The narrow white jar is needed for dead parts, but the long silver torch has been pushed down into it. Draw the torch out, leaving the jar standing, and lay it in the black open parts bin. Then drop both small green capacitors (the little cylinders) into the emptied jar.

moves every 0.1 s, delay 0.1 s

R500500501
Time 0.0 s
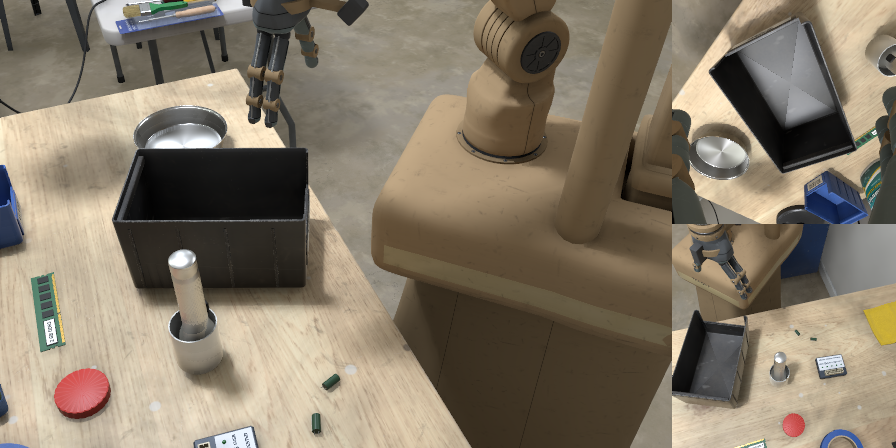C543 R485603416500600500462500408106t500437622i510562623m490562623e534550437

R499501499502500501500t500506500i500494500m500494500
R498502496505500502500t500512500i500489500m500489500
R496504490509500504500t500511500i500489500m500489500
R495506486512501506500t500510499i500490499m500490499
R494508484514502509500t500507499i500490499m500490499
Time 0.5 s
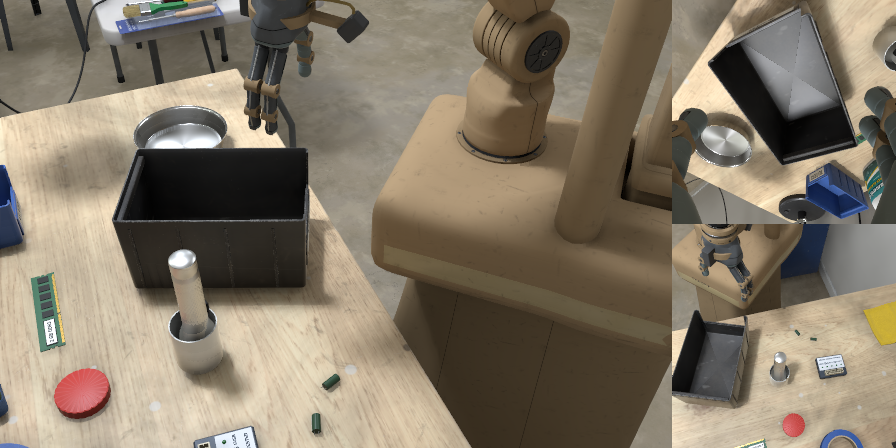C543 R484604413495599511461508408089t500448623i510551624m490551624e533550434

R494509483514502510500t500506500i500489500m500489500
R494509483513501511500t500505500i500495500m500495500
R494509484512501512500t500506500i500495500m500495500
R495510484511501513500t500500501
R495510485511500514500t500510500i500487499m500487499
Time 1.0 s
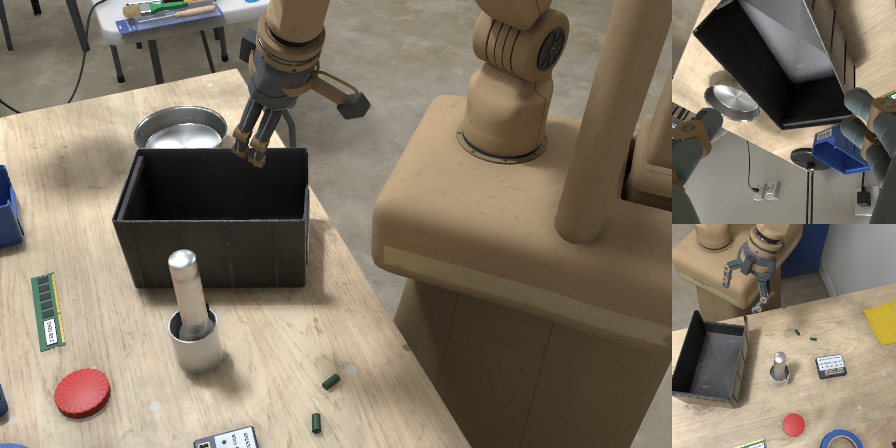C543 R480609403477590536455523414069t500457622i510540623m490540623e531555423

R495510485510500515500t500501500i500499500m500499500
R495511485509500515500t500503499i500499500m500499500
R495512485509499515500i500505500m500505500
R495513486508498515500i500503500m500503500
R495513486507498516500
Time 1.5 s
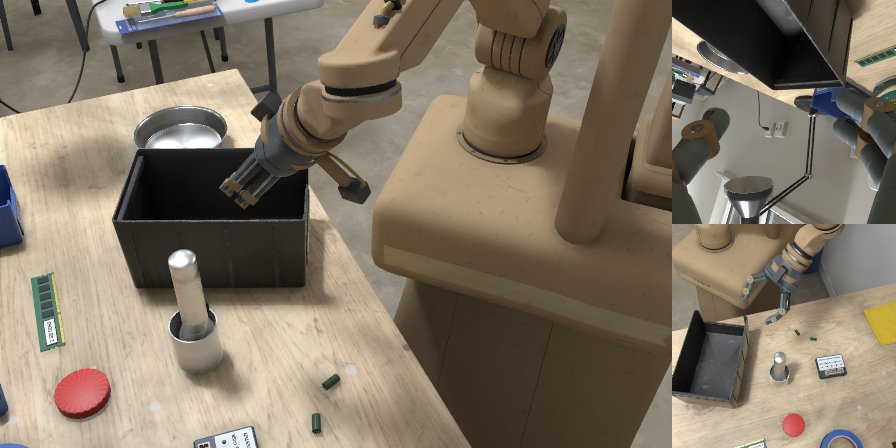C543 R478614395455574551449526418061t500460622i510536623m490536623e532562411

R495514486506497516500
R495515486505496516500
R495516487505495516500
R494518487504494516500
R494519486503493516500
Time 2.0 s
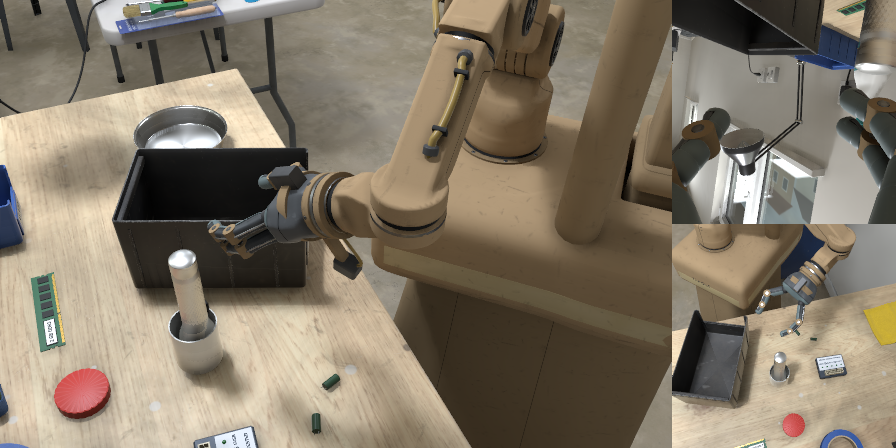C543 R474623386431547555447519417063t500461622i510538623m490538623e533572400

R495521486502492516500
R495523487501492516500
R495525487499491515500
R495526488498491513500
R496523490498492510500
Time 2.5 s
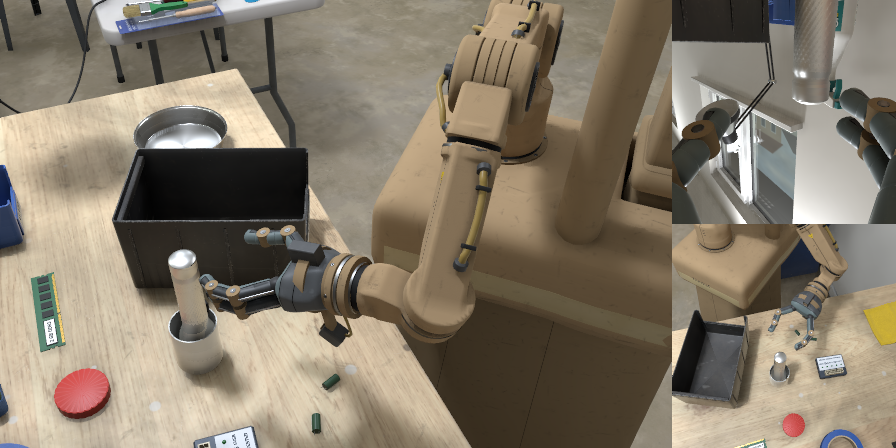C543 R471635377413522544456505410063t500461622i510538623m490538623e535587392

R497517494498494506500
R498509498499496503500
R499503500
hold
hold
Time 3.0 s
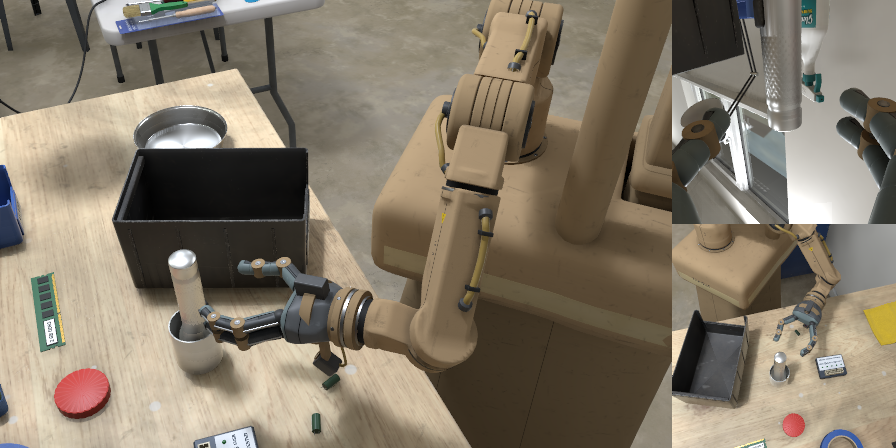C543 R470641374408515537462500407063t500461622i510538623m490538623e535596390

hold
hold
R499499502
R498499503
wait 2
R499500503t500501500i500499500m500499500
R492505506t500505500i500495500m500495500
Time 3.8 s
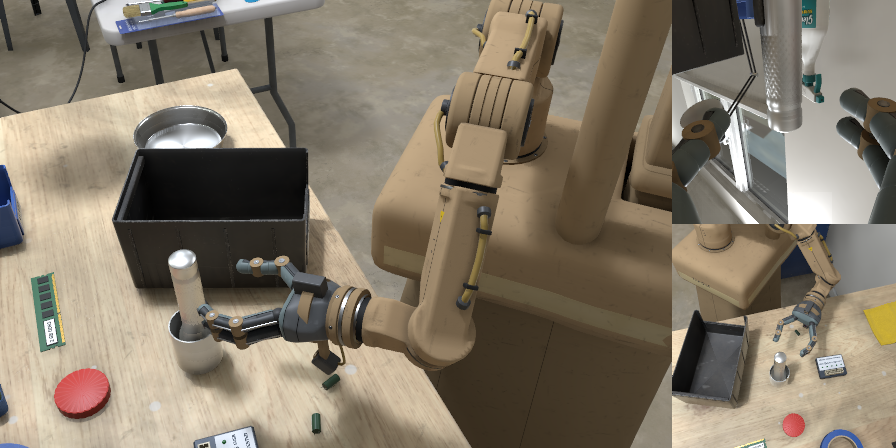C543 R470641375408515537462500407063t500461622i510538623m490538623e535596390

R484509508
R479512510t500505500i500495500m500495500
R478513511t500505500i500495500m500495500
R483511509t500505500i500495500m500495500
R489507506t500505500i500495500m500495500
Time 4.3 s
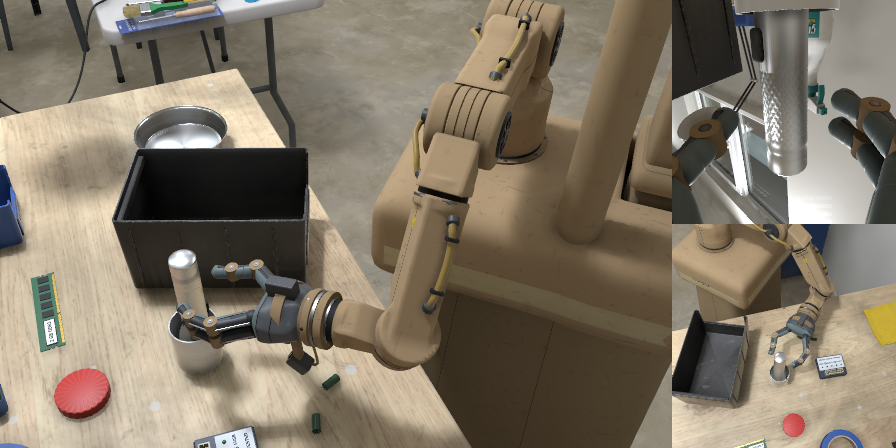C543 R461646378408515538462500407052t500467622i510533623m490533623e529600392

R494503504t500505500i500495500m500495500
Rt500505500i500495500m500495500
Rt500505500i500495500m500495500
R500500501t500505500i500495500m500495500
Rt500505500i500495500m500495500
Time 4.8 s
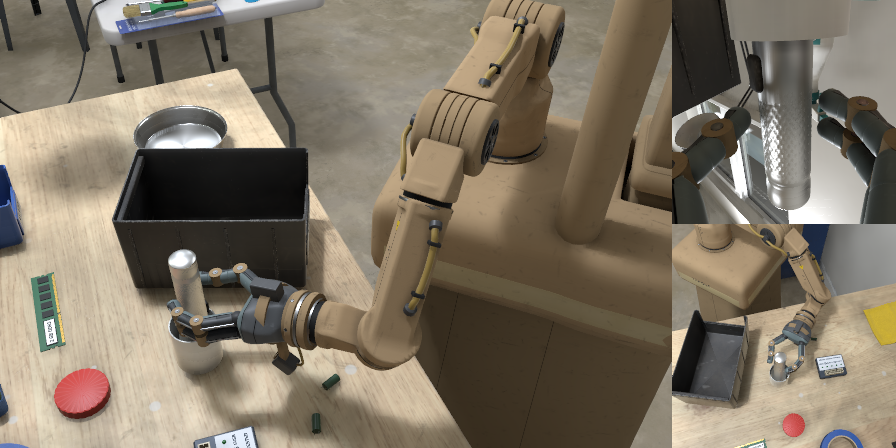C543 R458648380408515537462500407039t500473622i510526623m490526623e527602393

Rt500505500i500495500m500495500
Rt500505500i500495500m500495500
Rt500505500i500495500m500495500
Rt500501500i500499500m500499500
Rt500512496i500491497m500492497
Rt500523489i500482493m500483493
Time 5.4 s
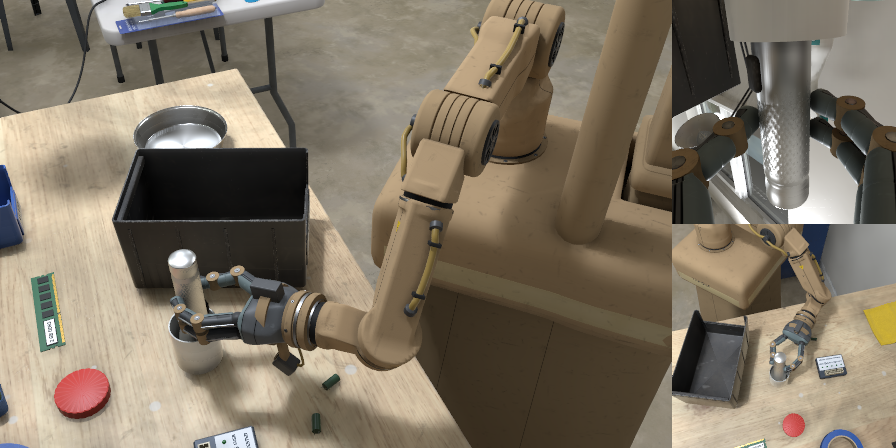C543 R458648379408515537462500407026t500479623i510521624m490520623e528602393

Rt500530483i500476490m500477490
Rt500529484
R500498502m500477491
R499492501t500528485i500476490
R499483501
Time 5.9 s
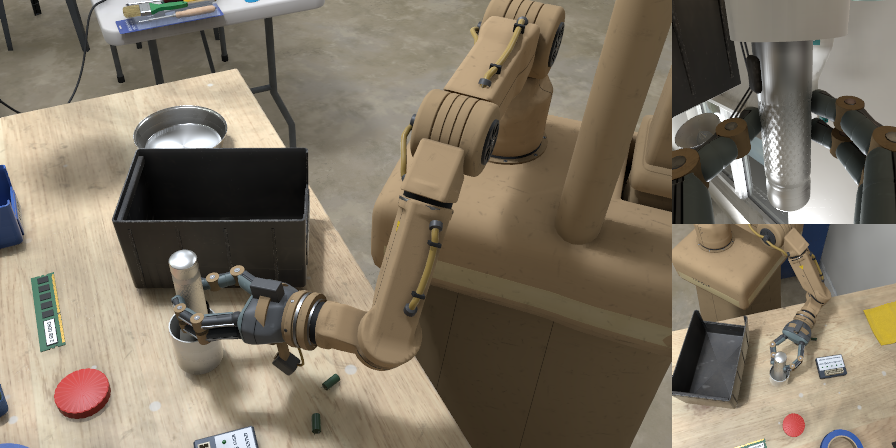C543 R458648380408515537462500407023t500482621i510519623m490519622e528602393

R499473501
R499465501
R499458501
R498454502500501500500
R498454505500504497500
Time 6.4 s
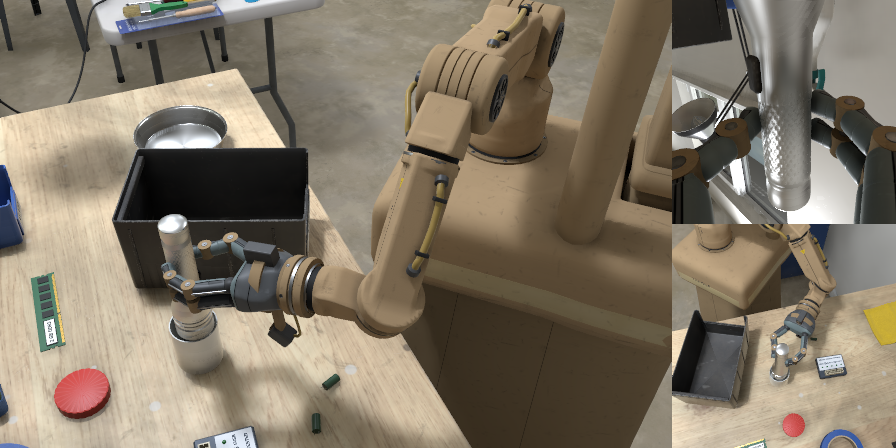C543 R458635379408515537463500407023t500482621i510519623m490519622e528589395

R498456509500508493500
R498464513499509489500
R499473516497509486500
R499481517497508485500
R499489516497507484500
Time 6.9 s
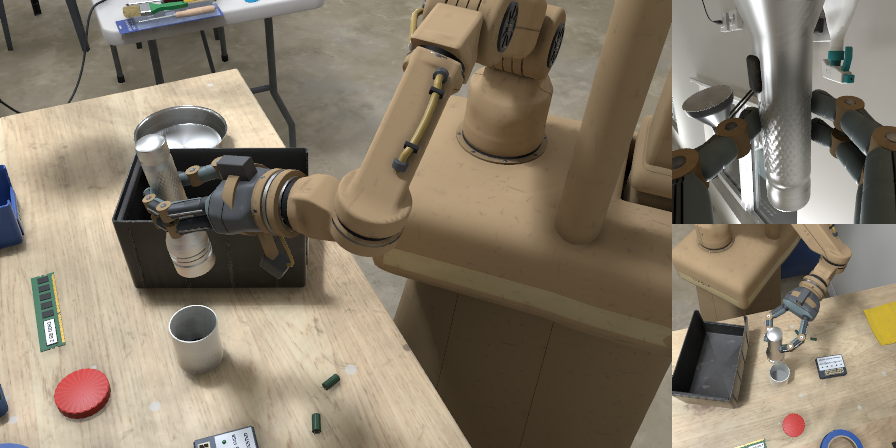C543 R457612384418531547452506413022t500482621i510519623m490519622e529575401

R498495517498505483500
R498499517498504483500
R499501518498502482500
R499503518497501482500
R499504518497501482500
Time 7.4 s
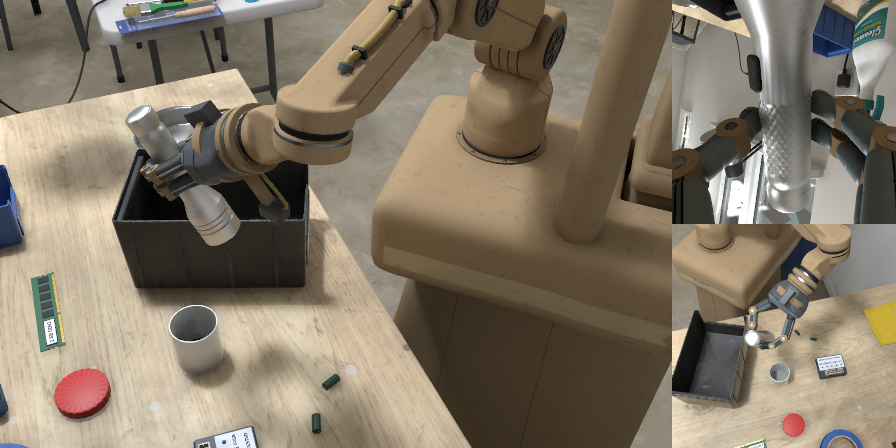C543 R457610391434555552448517416022t500482621i510519623m490519622e525571406

R499505518497500482500
R499507518496498483500
R499507518495498483500
R499507518494497483500
R499508518493496483500
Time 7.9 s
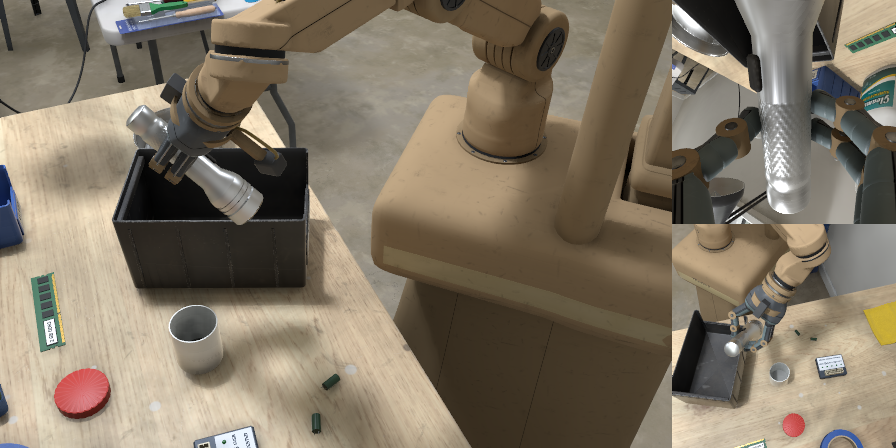C543 R457613400456577547457528414022t500482621i510519623m490519622e519570412

R499509519493496484500
R500510519492496484500
R500510519491495485500
R499510519490494486500
R499510519489494487500
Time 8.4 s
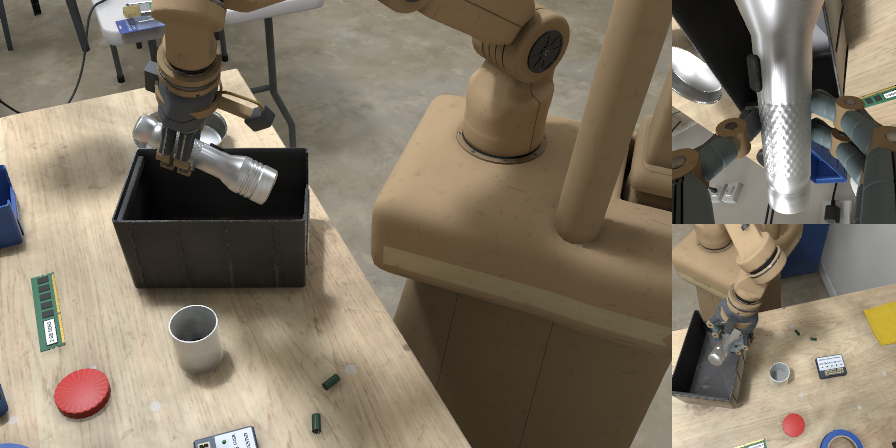C543 R456619409480592533472527408022t500482621i510519623m490519622e512571420

R500510519488494487500
R500511519487494488500
R500511518487494490500
R500511518487495492500
R500510516487495493500
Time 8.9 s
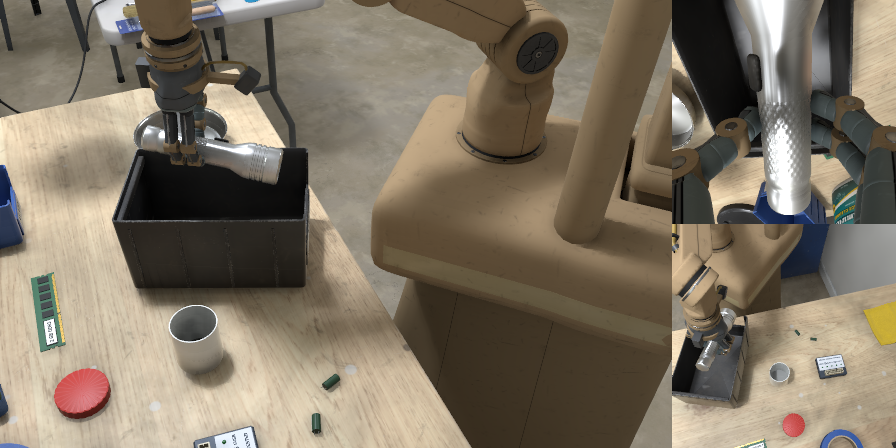C543 R456626419502600507490507401022t500482621i510519623m490519622e506574430

R501507513490496495500
R501504509493498497500
R501502504
hold
R501499501500499500500
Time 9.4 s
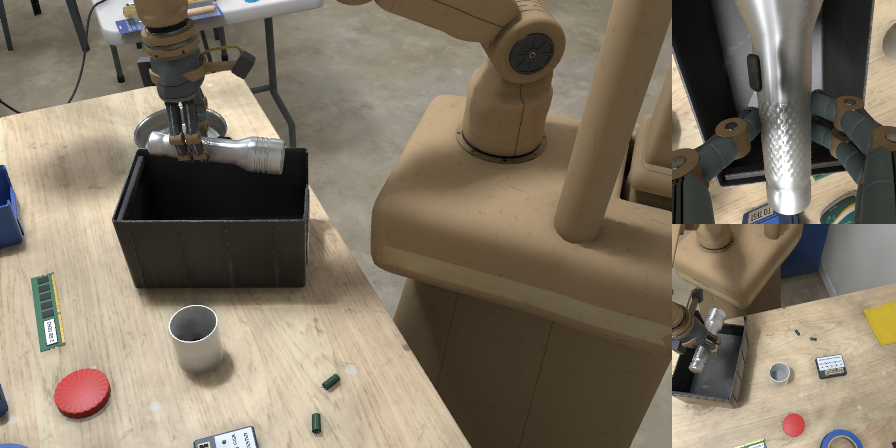C543 R456629425510599491495492400022t500482621i510519623m490519622e503578437

hold
hold
hold
R501500501
R501505501
R501513501500500499500
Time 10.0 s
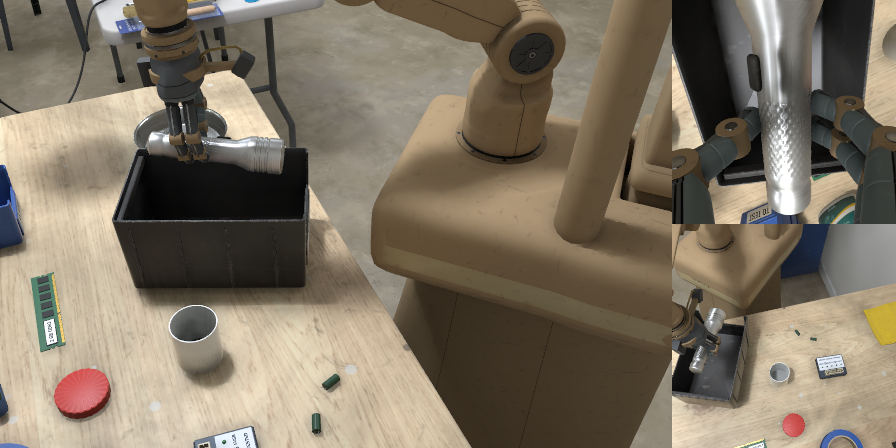C543 R456629425510599491496492400022t500482621i510519623m490519622e503578437

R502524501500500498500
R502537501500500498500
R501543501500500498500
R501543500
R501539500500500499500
